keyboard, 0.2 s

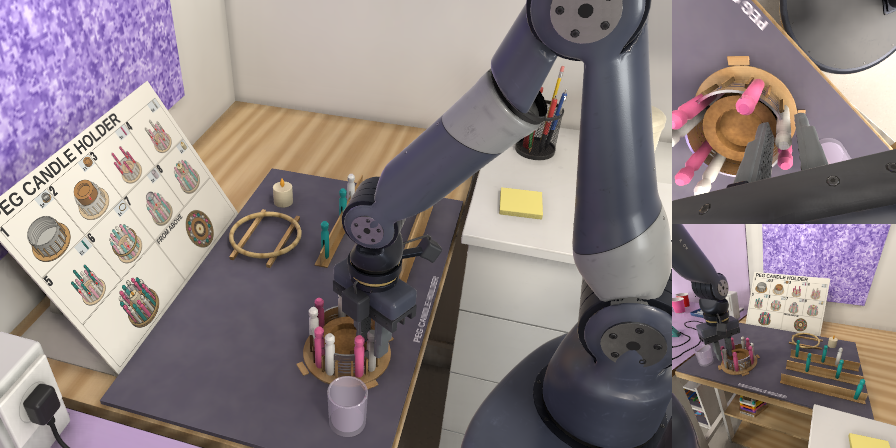R 47 694 645, 0 100 0, 69 0 -73, 24. Base. Camera 1567, 0 60 80, 100 1 0

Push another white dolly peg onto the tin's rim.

> a1 x1
